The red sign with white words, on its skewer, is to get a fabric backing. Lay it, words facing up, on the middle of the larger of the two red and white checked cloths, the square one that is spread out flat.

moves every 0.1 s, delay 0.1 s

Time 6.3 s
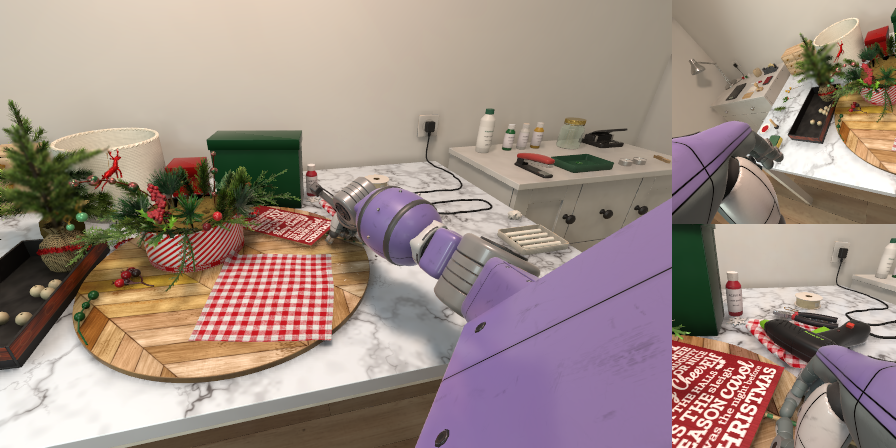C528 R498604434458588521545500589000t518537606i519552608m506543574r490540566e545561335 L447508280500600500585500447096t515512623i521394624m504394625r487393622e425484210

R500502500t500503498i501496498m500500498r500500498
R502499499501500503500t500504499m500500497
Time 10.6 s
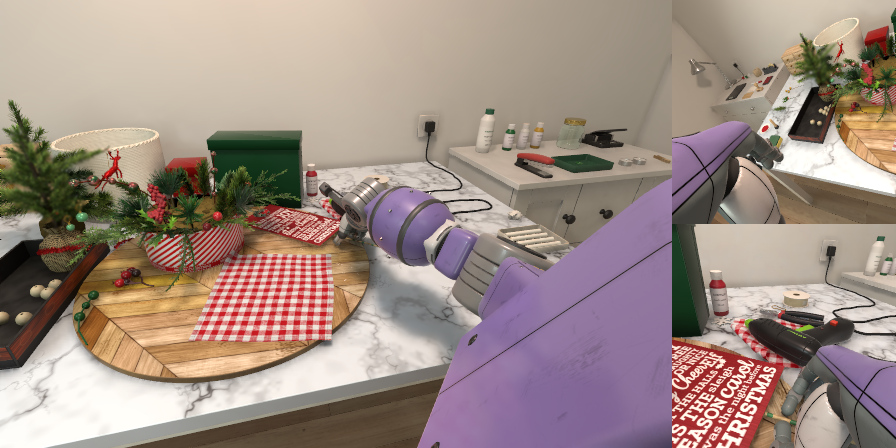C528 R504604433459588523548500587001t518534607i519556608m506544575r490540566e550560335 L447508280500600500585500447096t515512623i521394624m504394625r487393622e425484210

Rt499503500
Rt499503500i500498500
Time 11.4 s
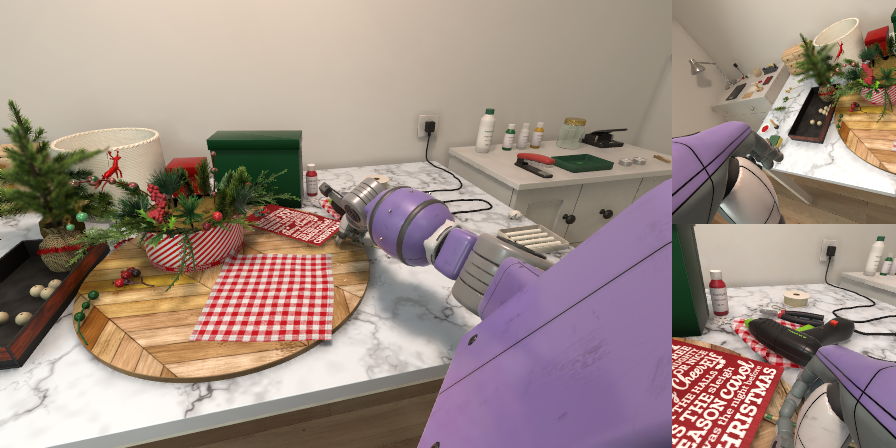C528 R504604433459588523548500587000t518538606i519551608m507544571r490540563e550560335 L447508280500600500585500447096t515512623i521394624m504394625r487393622e425484210

R504496498503500506500i505481485m500500497r500500497
R507492496504500508500t502519487i504482485m500500497r500500497e525491496
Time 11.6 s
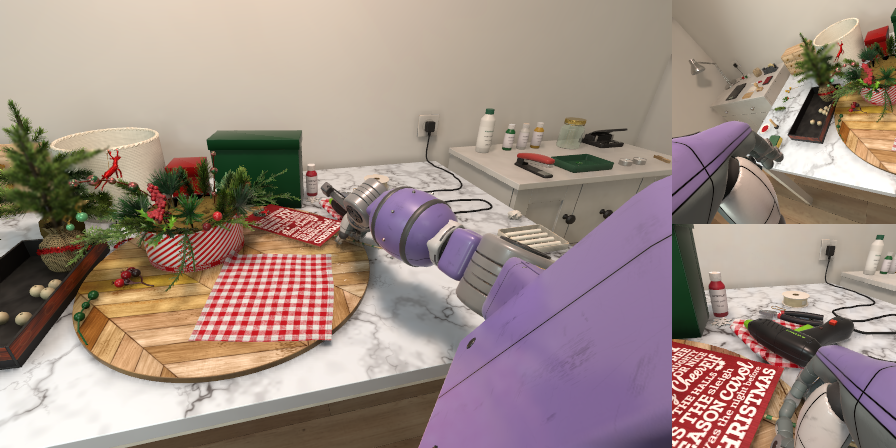C528 R504603432457587524549500587000t518538606i519551608m507544569r490540561e551560334 L447508280500600500585500447096t515512623i521394624m504394625r487393622e425484209

R509488495505500510500t502516490i504485489m500500497
R508487496506500510500t501511493i502489492m500500497r500501497
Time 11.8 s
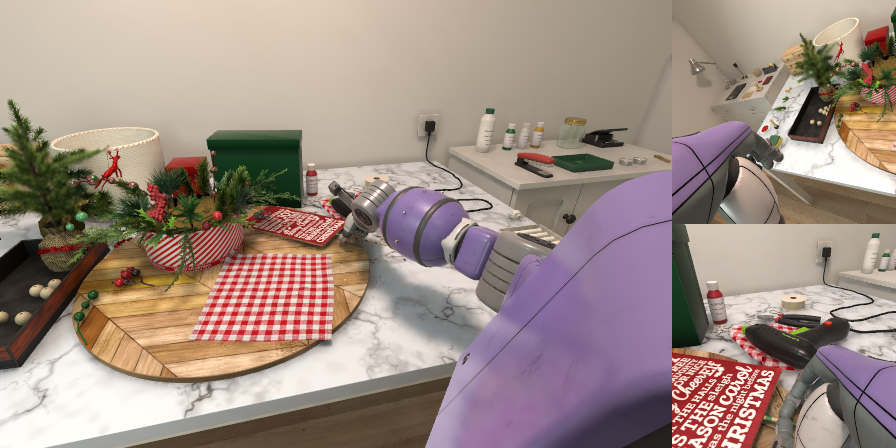C528 R506601432451583527549500587000t518538606i519551608m507544567r490540559e556558333 L447508280500600500585500447096t515512623i521394624m504394625r487393622e425484209

R506488496505500509500i503489492m500500497
R503493497503500506500t502514491i503487490m500500497
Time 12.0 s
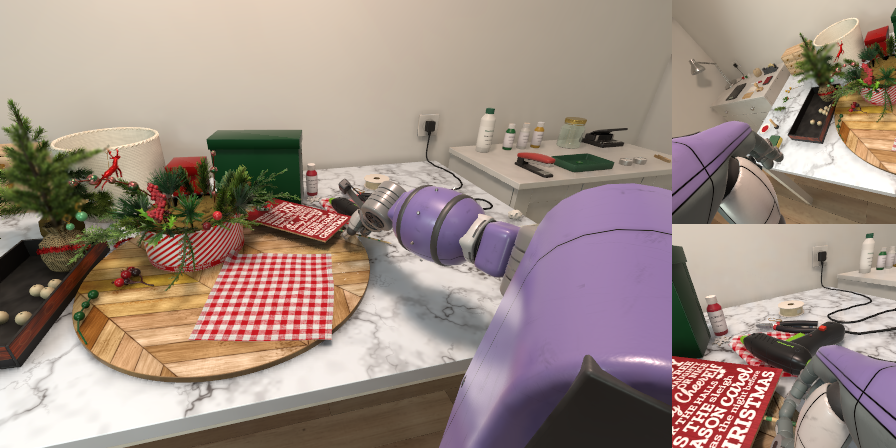C528 R507598431445578531549500587000t518537606i519551608m507544565r490541557e562556332 L447507280500600500585500447096t515512623i521394624m504394625r487393622e426484209

R501497500t502516490i503485488m500501498r500501499
R500500501500500501500t502518488i504483486r500502499
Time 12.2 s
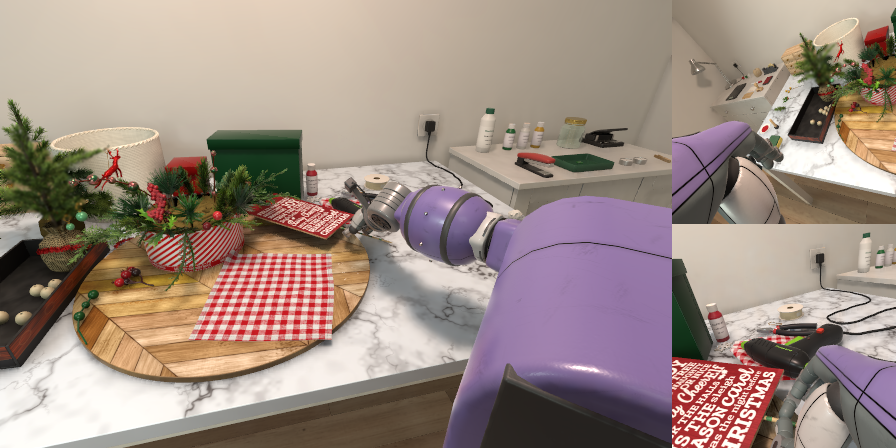C528 R507597430443576532549500587000t518537606i519551608m507544563r490541556e565554331 L447507280500600500585500447096t515512623i521394624m504394625r487393622e425484209

R500500500t503520486i505481484
Rt503522484i505480482
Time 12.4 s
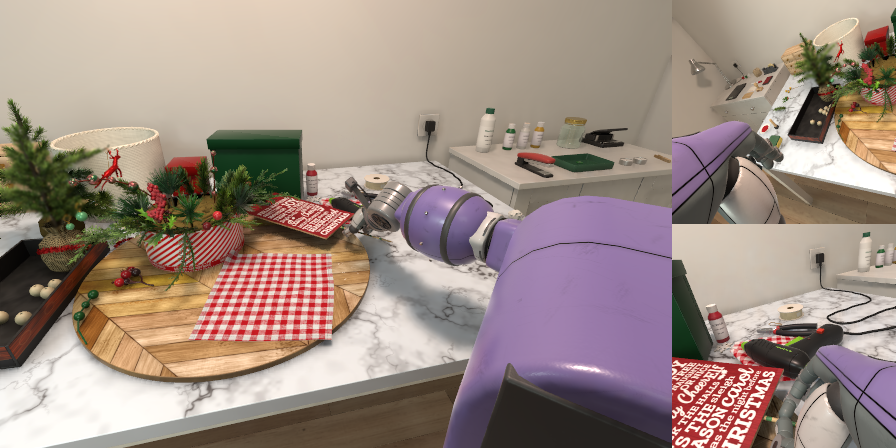C528 R507597431443575532549500587000t518538606i519551608m507545563r490543556e565554331 L447507280500600500585500447096t515512623i521394624m504394625r487393622e426484209

hold
R502500499
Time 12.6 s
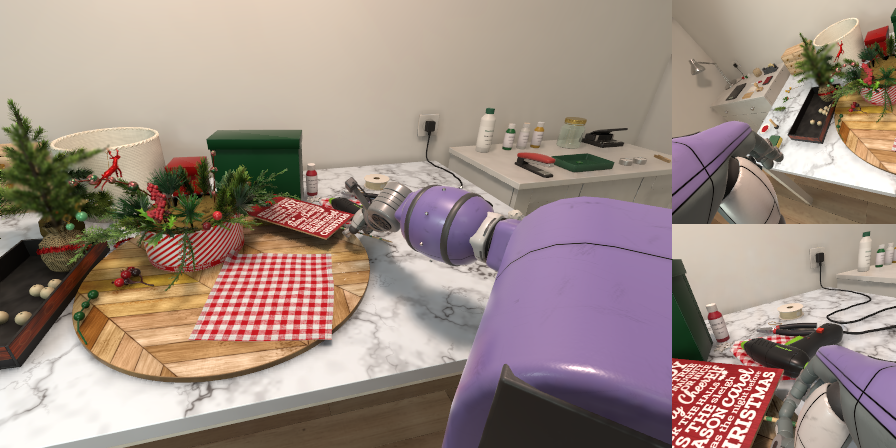C528 R507597430443576532549501587000t518538606i519551608m507545563r490543555e565554331 L447507280500600500585500447096t515512623i521394624m504394625r487393622e425484209

R508500491500499500500e512499494
R515500482e522501488
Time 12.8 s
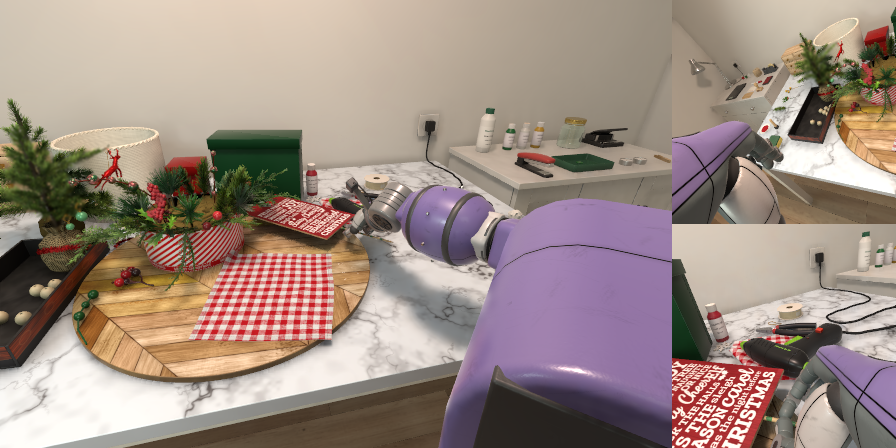C528 R508597430442575532549501587000t518538606i519551608m507545563r490543555e565554331 L447507280500600500585500447096t515512623i521394624m504394625r487393622e426484209

R520501474500497500500e529508480
R522500470499495500500e530517473
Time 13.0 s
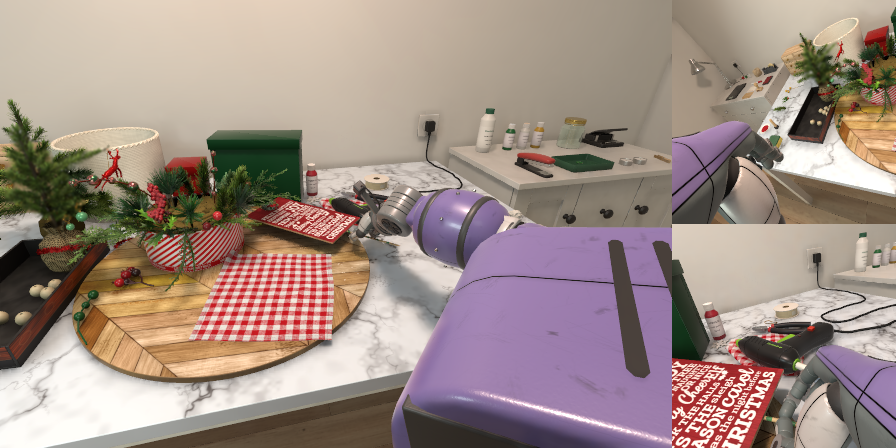C528 R513597423442576530547500588000t518538606i519551608m507545563r490543555e573555326 L447508280500600500585500447096t515512623i521394624m504394625r487393622e425484209

R521499465499492500500e530519469
R516499461500487500500
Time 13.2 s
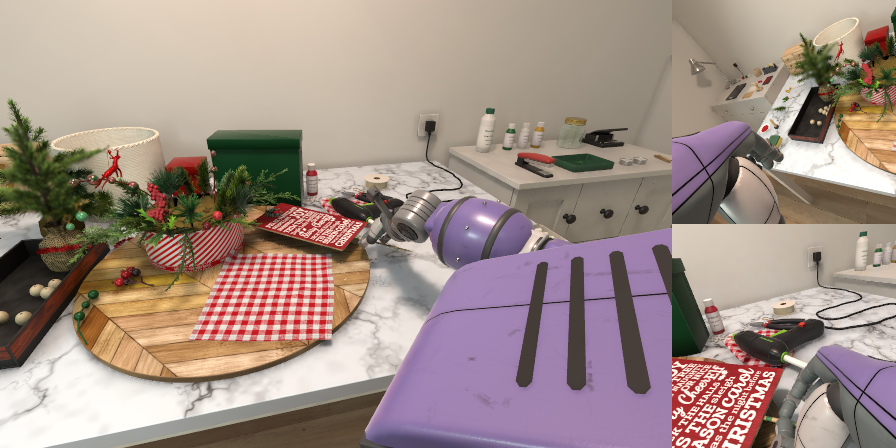C528 R517597417441576527543501590000t518538606i519551608m507545563r490543555e577557322 L447507280500600500585500447096t515512623i521394624m504394625r487393622e426484209

R508500463500484500500
R501500467500482500500
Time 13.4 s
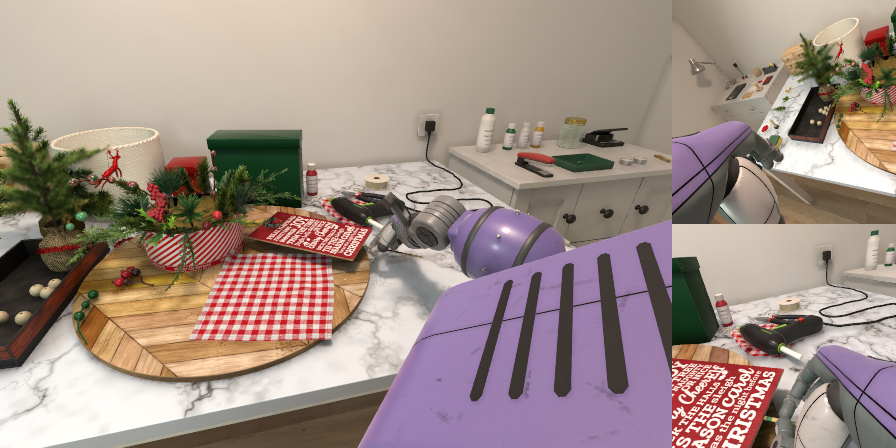C528 R520597409439577521534501594000t518538606i519551608m507545563r490543555e583560315 L447507280500600500585500447096t515512623i521394624m504394625r487393622e425484209

R495500469500481501500
R490500469500481501500
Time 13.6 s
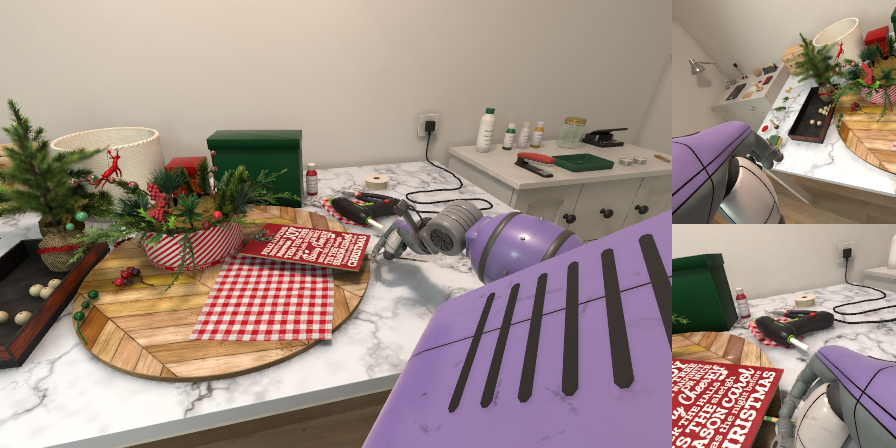C528 R519597401437577513521501598000t518538607i519551608m507545563r490543555e588561310 L447507280500600500585500447096t515512623i521394624m504394625r487393622e426484209

R481500470499483501500
R471500472499486500500
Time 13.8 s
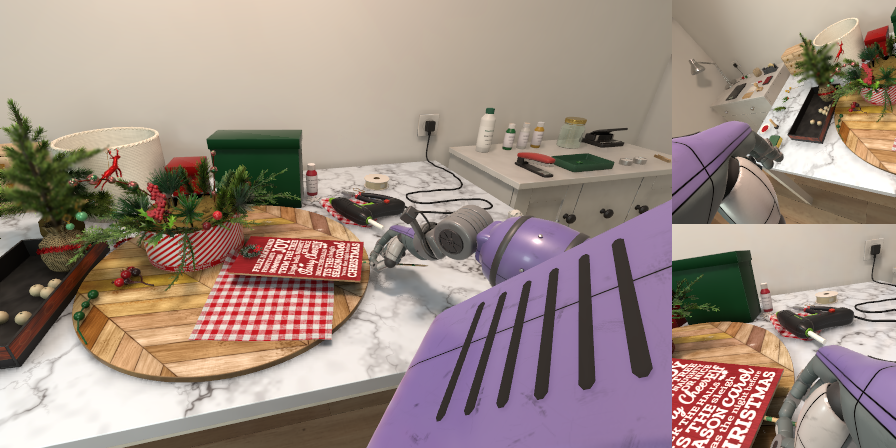C528 R517597394436577504507501600000t518538607i519551608m507545563r490543555e590560307 L447507280500600500585500447096t515512623i521394624m504394625r487393622e425484209

R463503475500489499500
R459506480500494498500
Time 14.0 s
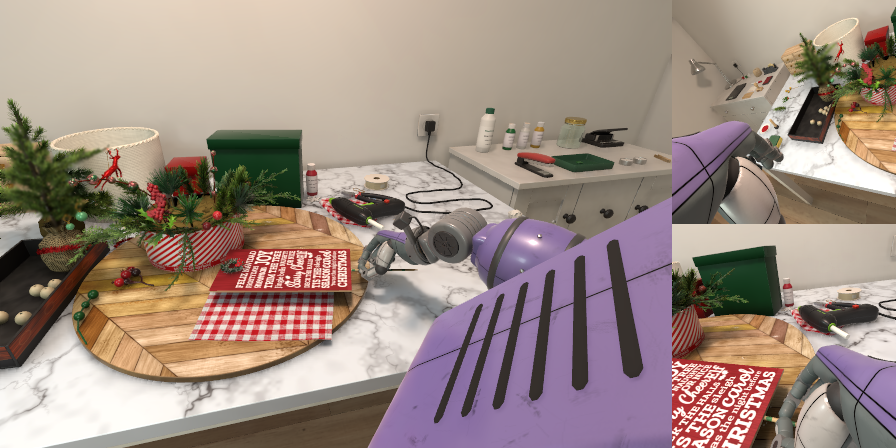C528 R509597388436577497497501600000t518538607i519551608m507545563r490543555e591560307 L447507280500600500585500447096t515512623i521394624m504394625r487393622e426484209

R469510488500498494500e489493517
R486512495500500490500e491491515
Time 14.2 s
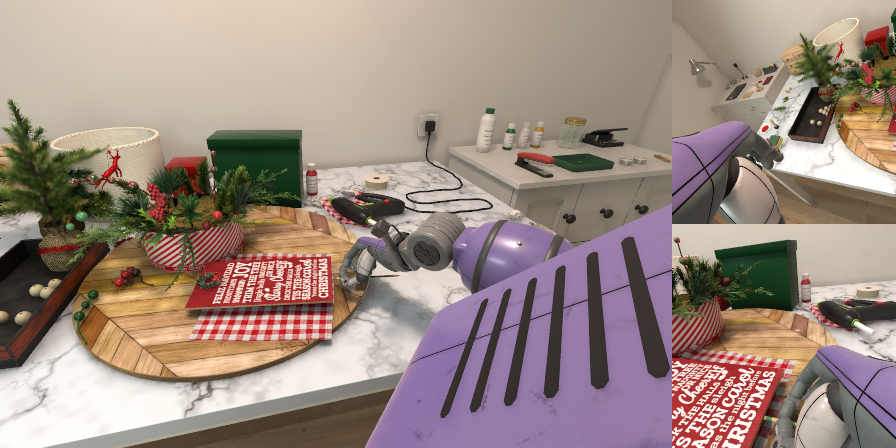C528 R501599384438579495494501600000t518538607i519551608m507545563r490543555e588560310 L447507280500600500585500447096t515512623i521394624m504394625r487393622e426484209

R496510498501500489500
R500504500501500491500
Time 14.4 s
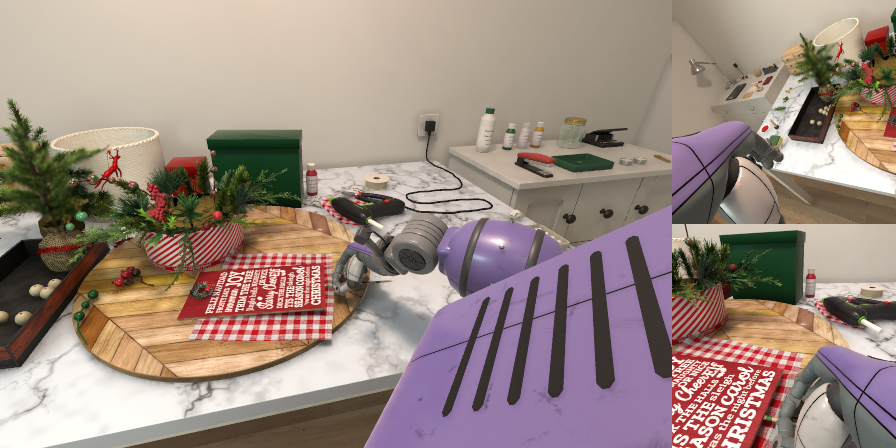C528 R499602383447585496494501600000t518538606i519551608m507545563r490543555e586557314 L447507280500600500585500447096t515512623i521394624m504394625r487393622e426484209

R500502501500500494500t503518488i504483486m500501499
Rt502514491i503486489m500501498r499501499
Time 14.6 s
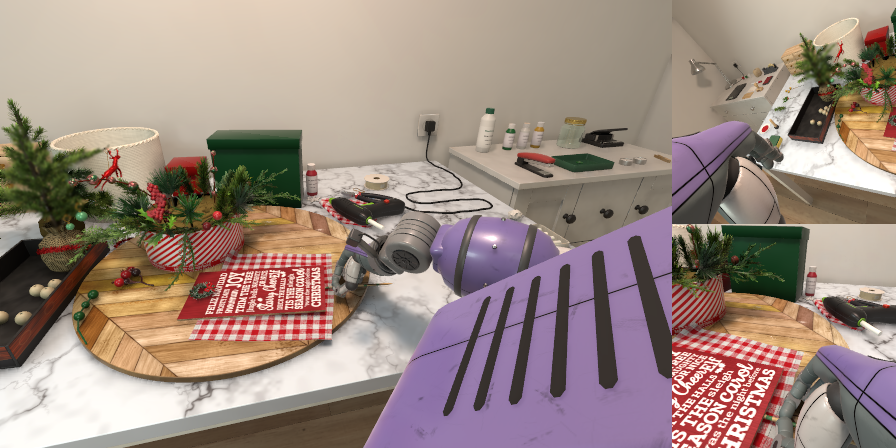C528 R499602384451587496494501600000t518538606i519551608m507545563r490543555e585556315 L447507280500600500585500447096t515512623i521394624m504394625r487393622e426484209

Rt502510494i503490492
Ri502490492m499500500
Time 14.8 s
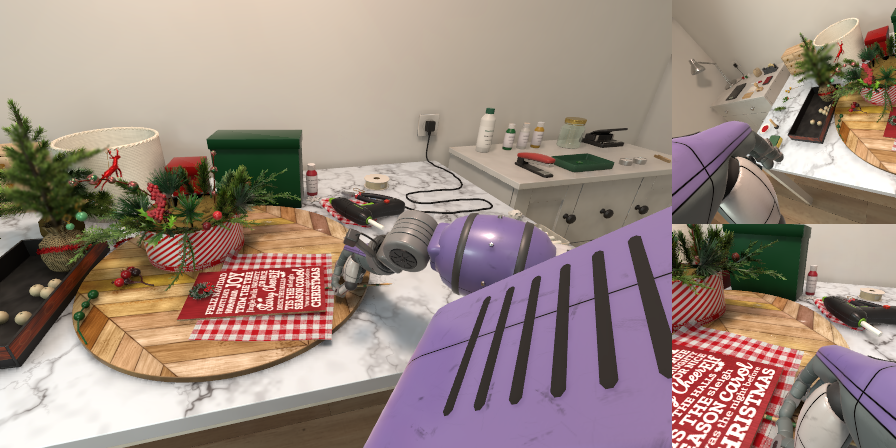C528 R499603384452587496494501600000t518538606i519551608m507546561r489544555e585555316 L447507280500600500585500447096t515512623i521394624m504394625r487393622e426484209

Ri502490493m500500501
Rt501505498i501495497
Rt499500500i499500500m501500500
Rt500499500i500501500m500500499
Rt500498500i500502500
Rt500497500i500503500
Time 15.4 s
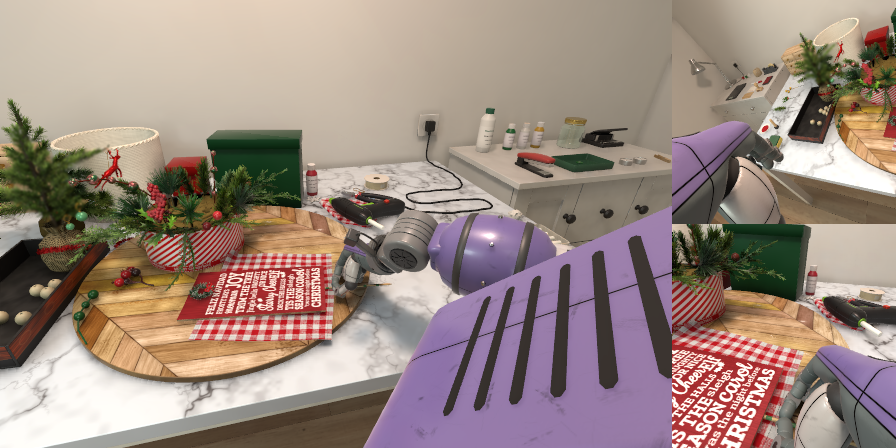C528 R499602384452587496494501600000t518537607i519551608m507546561r489544555e585555316 L447507280500600500585500447096t515512623i521394624m504394625r487393622e426484209

Rt500496500i499504500m500500501r500500501
Rt500492501i499511500m500499505r500498505
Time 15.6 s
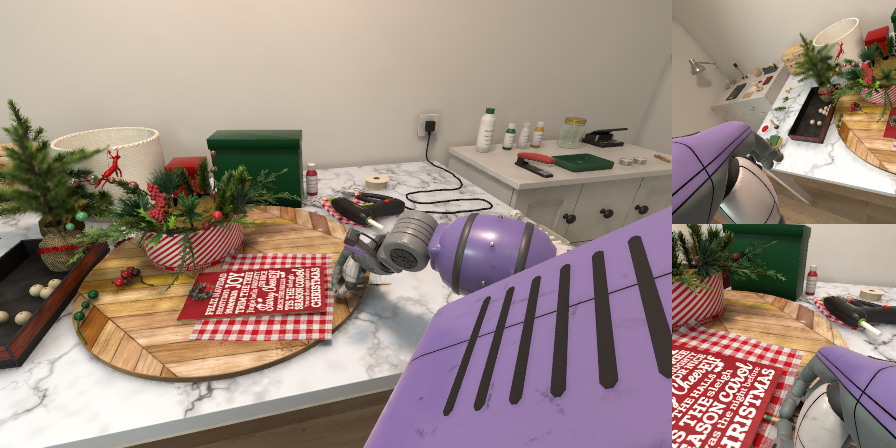C528 R499602384452587496494501600000t518535607i519553608m507546561r489544555e585555316 L447507280500600500585500447096t515512623i521394624m504394625r487393622e426484209

Rt500493500i499511500m500499506
Rt500497500m500498508r501497507
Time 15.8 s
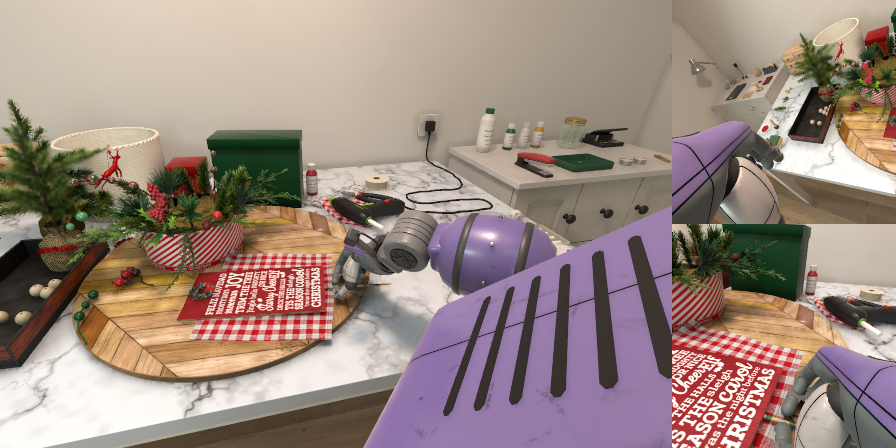C528 R499602384452587496494501600007t518530607i518559608m507545564r489543558e585555316 L447507280500600500585500447096t515512623i521394624m504394625r487393622e426484209

Rm500499508r501498506
hold
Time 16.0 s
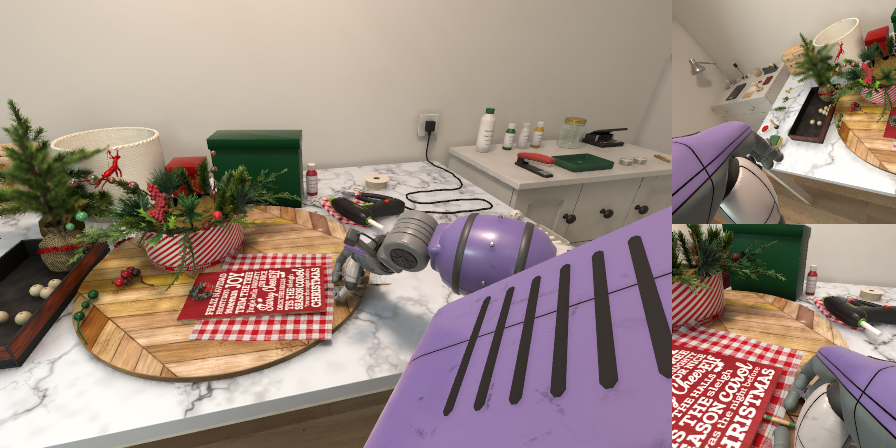C528 R499602384452587496494501600011t518529607i518565608m507544569r490541561e585555316 L447507280500600500585500447096t515512623i521394624m504394625r487393622e426484209

Rm500500504r500500503
hold
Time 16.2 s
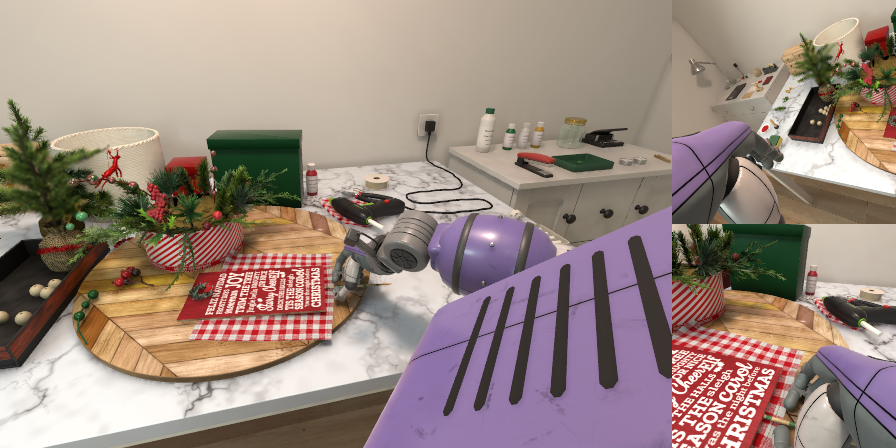C528 R499602384452587496494501600010t518529607i518565608m507544573r490540565e585555316 L447507280500600500585500447096t515512623i521394624m504394625r487393622e426484209

hold
R500488499t499497500i499503500r500500501
R501475499501500500500t499491501i499508499
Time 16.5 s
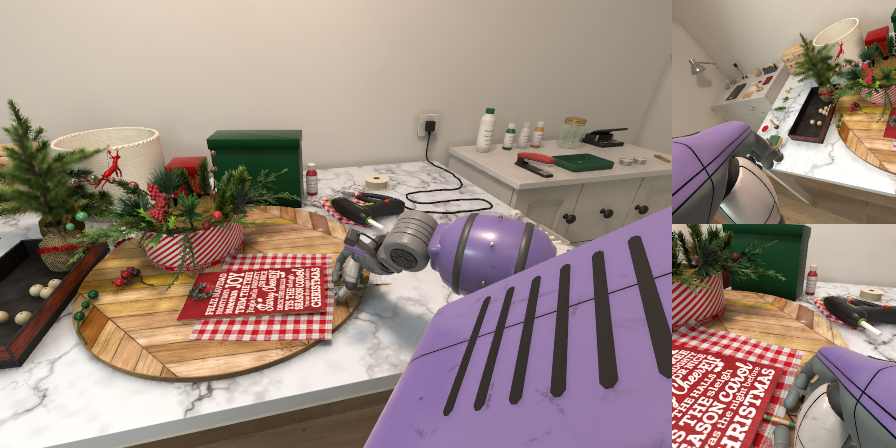C528 R499602384452587496494501600010t518529607i518565608m507543574r490540565e585556316 L447507280500600500585500447096t515512623i521394624m504394625r487393622e426484209

R504464500501500499500t497488502i498513500
R508457501501500498500t497485508i498516508
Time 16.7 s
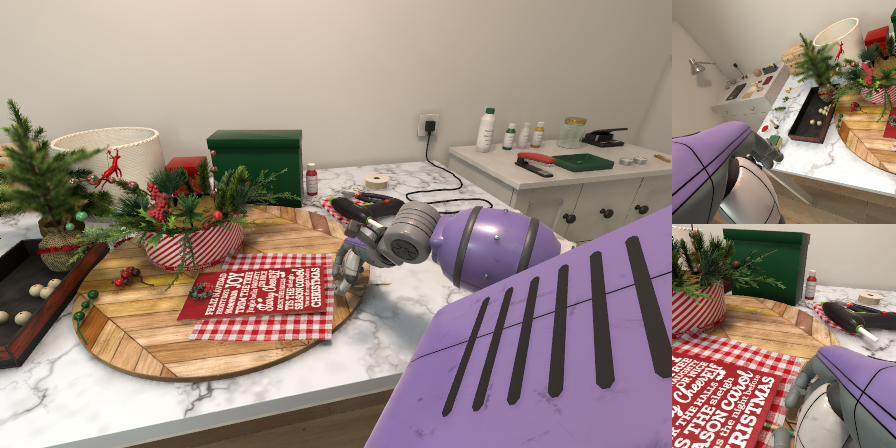C528 R500595384452588497494500600018t517524607i517570608m507543574r490540566e586555315 L447507280500600500585500447096t515512623i521394624m504394625r487393622e426484209

R511454501500499497500t498485513i498517517
R513455501500500496500t500482514i499517515
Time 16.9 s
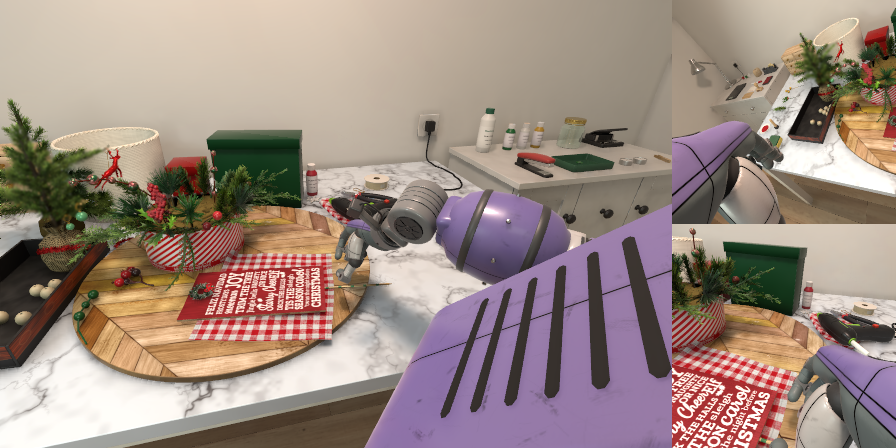C528 R502585384453588498494500600033t515515612i515581614m507543574r490540566e586554315 L447507280500600500585500447096t515512623i521394624m504394625r487393622e426484209

R511462500500500496500t503481509i500513508
R509472500500500497500t502482503i501514500e499492504
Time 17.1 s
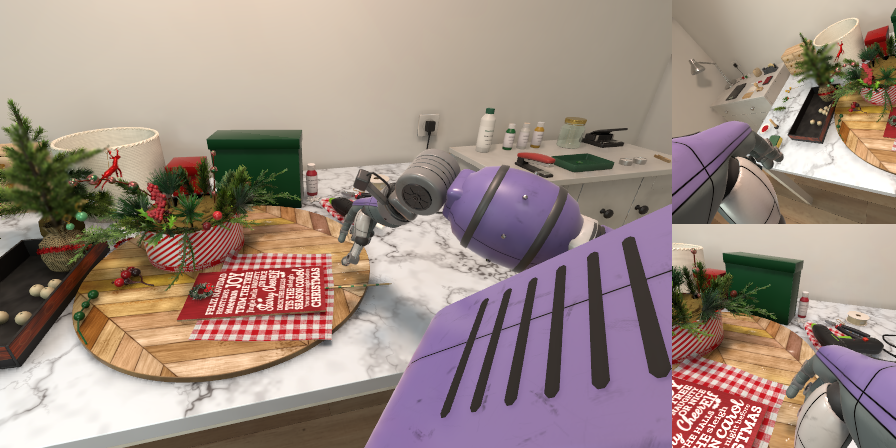C528 R504578384455589497494500600046t515506620i515591624m507543574r490540566e586553316 L447507280500600500585500447096t515512623i521394624m504394625r487393622e425484209

R505484501
R502495501t498494499
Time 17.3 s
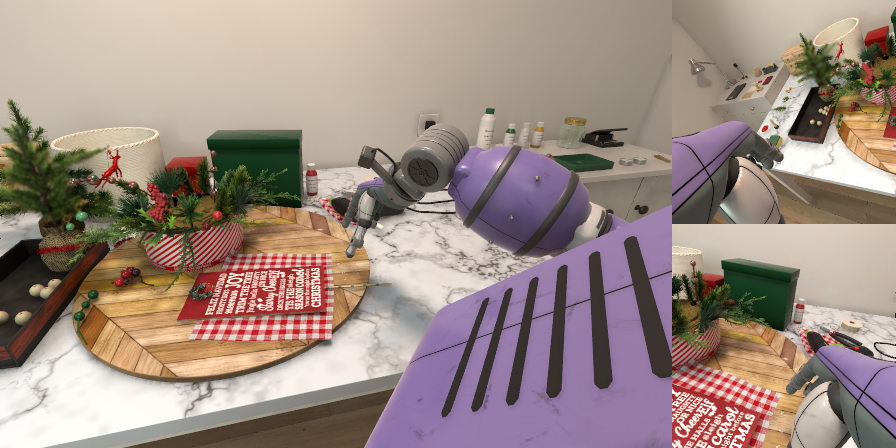C528 R506571384457590497494500600063t517493624i515599625m507543574r490540566e586552317 L447507280500600500585500447096t515512623i521394624m504394625r487393622e426484209

hold
Ri500501500
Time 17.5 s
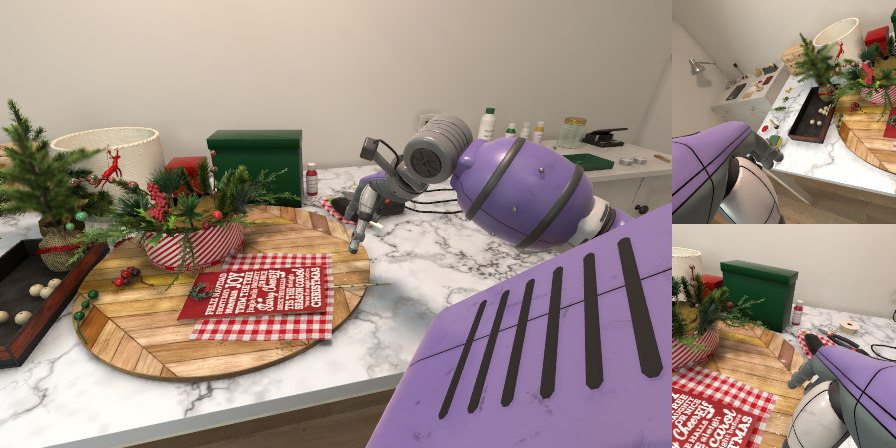C528 R507570384458591497494500600071t516488623i515605624m507543574r490540566e586551317 L447507280500600500585500447096t515512623i521394624m504394625r487393622e426484209

hold
hold
